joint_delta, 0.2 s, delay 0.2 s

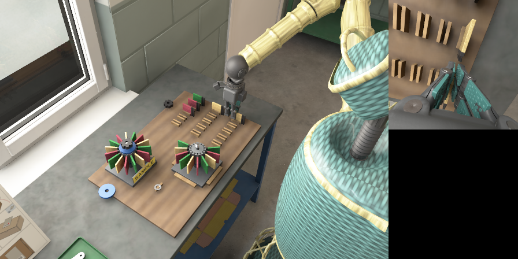R joints 140 51 34 132 -76 -61 61, 544 -250 48, 0 0 -100, 2 -100 0, 6. Torso joints 448. Camera 59 681 1046, 40 -56 -73, -81 -59 0

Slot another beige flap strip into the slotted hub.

R543506552496566438347494
